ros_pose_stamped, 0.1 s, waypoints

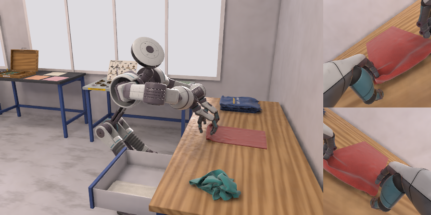R 629 -59 864, 1 0 -100, 99 15 0, 48, tips 21 23 153, 30 92 155, 6 92 155. L 591 181 833, -5 -1 -100, -99 -15 5, 43, tips 21 -26 153, 29 -91 154, 6 -88 154. Base. Camera 1018 -1728 1587, -38 87 -31, 92 40 0
right_pose: {position: {x: 0.6288, y: -0.0588, z: 0.8642}, orientation: {x: 0.652, y: 0.758, z: 0.001, w: 0.002}}
right_gripper: {position: 0.0484}
right_thumb: {thumb_x: 0.0214, thumb_y: 0.0232, thumb_z: 0.1531}
right_index: {index_x: 0.0295, index_y: 0.0920, index_z: 0.1550}
right_middle: {middle_x: 0.0056, middle_y: 0.0921, middle_z: 0.1548}
left_pose: {position: {x: 0.5906, y: 0.1813, z: 0.8326}, orientation: {x: 0.757, y: -0.653, z: -0.016, w: 0.019}}
left_gripper: {position: 0.0430}
left_thumb: {thumb_x: 0.0215, thumb_y: -0.0259, thumb_z: 0.1528}
left_index: {index_x: 0.0294, index_y: -0.0907, index_z: 0.1541}
left_middle: {middle_x: 0.0058, middle_y: -0.0879, middle_z: 0.1537}
base: {forward: 0.0000, left: 0.0000, turn_left: 0.000}

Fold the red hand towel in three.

right_pose: {position: {x: 0.6288, y: -0.0588, z: 0.8642}, orientation: {x: 0.652, y: 0.758, z: 0.000, w: 0.002}}
right_gripper: {position: 0.0485}
right_thumb: {thumb_x: 0.0212, thumb_y: 0.0227, thumb_z: 0.1532}
right_index: {index_x: 0.0296, index_y: 0.0919, index_z: 0.1551}
right_middle: {middle_x: 0.0056, middle_y: 0.0920, middle_z: 0.1548}
left_pose: {position: {x: 0.5893, y: 0.1805, z: 0.8326}, orientation: {x: 0.757, y: -0.653, z: -0.016, w: 0.020}}
left_gripper: {position: 0.0442}
left_thumb: {thumb_x: 0.0216, thumb_y: -0.0271, thumb_z: 0.1532}
left_index: {index_x: 0.0298, index_y: -0.0886, index_z: 0.1544}
left_middle: {middle_x: 0.0057, middle_y: -0.0942, middle_z: 0.1538}
